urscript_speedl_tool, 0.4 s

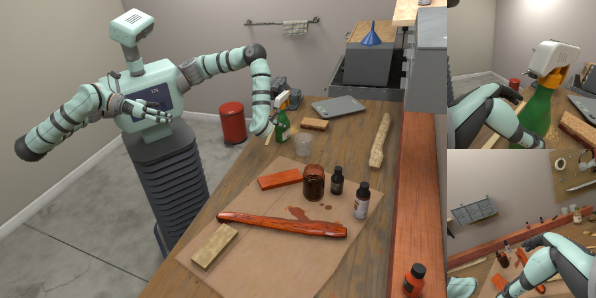R -246 388 798, 74 47 48, 52 6 -85, 81, tips 13 -10 103, 18 89 104, 3 90 105. L 138 683 1133, 72 55 42, 50 0 -86, 72, tips 13 2 105, 18 -82 105, 3 -83 105. Camera 783, -9 57 82, 99 15 0

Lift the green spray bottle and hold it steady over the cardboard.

speedl(in_tool([0.001, 0.000, 0.002, 0.00, 0.00, 0.00]), a=5) # right
rq_move(0) # right
set_thumb([0.000, 0.000, 0.000]) # right
set_index([0.000, 0.000, 0.000]) # right
set_middle([0.000, 0.000, 0.000]) # right
speedl(in_tool([-0.013, 0.000, 0.067, 0.00, 0.02, -0.01]), a=5) # left
rq_move(54) # left
set_thumb([0.000, -0.017, 0.000]) # left
set_index([0.000, 0.015, 0.001]) # left
set_middle([-0.001, 0.009, 0.000]) # left
